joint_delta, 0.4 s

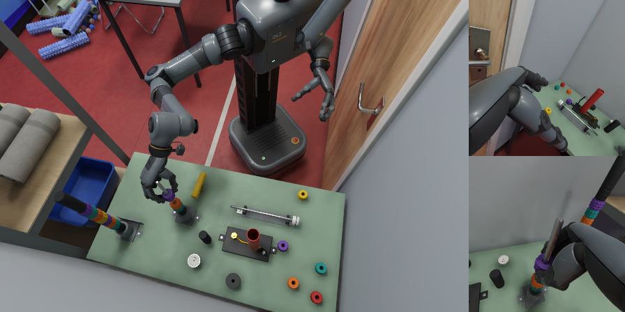R joints -31 63 44 119 42 -84 88, 402 -644 247, 41 6 -91, 13 -99 0, 30, tips 18 22 123, 26 69 125, 6 69 124, -14 43 56. L joints 151 35 -113 144 -146 58 33, 381 -99 265, 24 -83 -50, -97 -26 -3, 96, tips 17 13 122, 29 -106 124, 6 -107 125, -18 -107 121. Torso joints 581. Base. Camera 787 -549 1051, -43 16 -89, 49 87 -8

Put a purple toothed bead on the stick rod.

R481467445501450558520486t500504500i500498500m500498500r500500500 L501501500500501499500500 B500500500
